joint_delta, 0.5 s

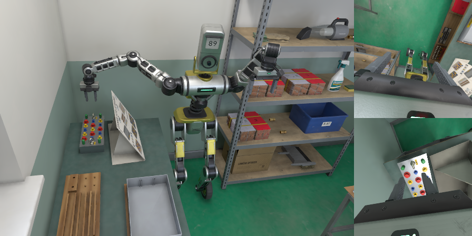R joints 61 141 -95 67 120 -78 107, -101 -706 204, 0 0 -100, 9 100 0, 44. L joints 152 13 -135 55 -30 110 -152, 437 161 518, 0 0 -100, 0 -100 0, 110. Torso joints 405. Base. Camera 1486 -526 1109, -81 21 -56, 20 98 7

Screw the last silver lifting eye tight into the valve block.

R482506526489508475495500
